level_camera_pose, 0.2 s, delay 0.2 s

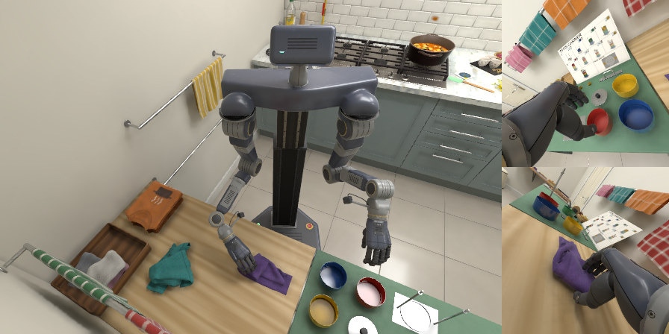R -71 1090 411, 26 91 -32, 58 -42 -70, 50, tips 15 14 124, 21 79 126, 4 79 125, -12 80 121, -28 82 109. L 356 896 365, -3 98 -18, 15 18 97, 47, tips 15 -16 125, 21 -78 125, 4 -78 125, -13 -78 122, -28 -80 109. Base. Camera 1899, -4 75 66, 100 6 0
R482773353526591468558458430050t500500500i500500500m500500500r500500500l500500500 L589724341497598482515518597047t500500500i500500500m500500500r500500500l500500500 B500500500

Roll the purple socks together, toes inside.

R482773352526591468558458430039t500505500i500493500m500495500r500495500l500494500 Lt500501500r500501499l499501500
